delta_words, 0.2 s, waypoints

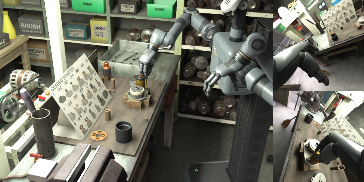R 53 883 1744, -3 100 -3, -68 -5 -73, 5, tips 16 35 123, 24 58 124, 6 57 124, -14 42 57. L 329 672 1193, 0 100 -1, 100 0 8, 96, tips 17 13 122, 29 -106 123, 6 -107 125, -18 -107 121. Base. Camera 1848, 0 49 87, 100 1 0

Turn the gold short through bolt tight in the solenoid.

R up 1 near 1 open 3t500498500i500501500m500502500r500499501 L right 0 B500500500
